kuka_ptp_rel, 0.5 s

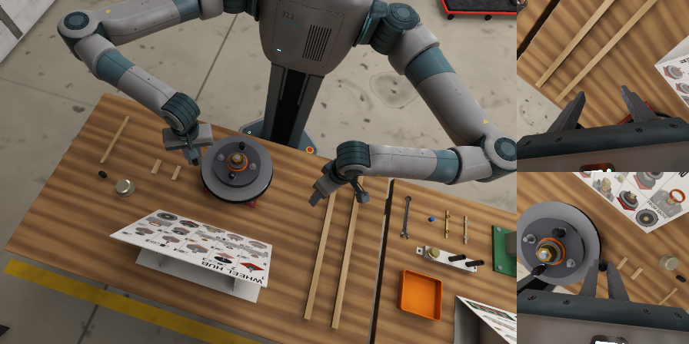R joints 90 47 -92 120 -92 89 -134, 523 -222 188, 1 0 -100, 45 -89 1, 18. L joints 87 45 -90 122 87 -90 131, 506 198 179, 0 0 -100, 80 -60 0, 80. Torso joints 803. Base. Camera 868 35 1044, -39 -6 -92, -28 96 6

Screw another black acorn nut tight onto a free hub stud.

R: PTP_REL {A1 -1.03, A2 -5.02, A3 -0.63, A4 5.68, A5 -1.29, A6 -0.52, A7 -23.72}
R: GRIP(0.2)
L: PTP_REL {A1 0.09, A2 -0.05, A3 0.05, A4 0.00, A5 0.11, A6 -0.08, A7 0.05}
SET_torso({t1 -0.9})
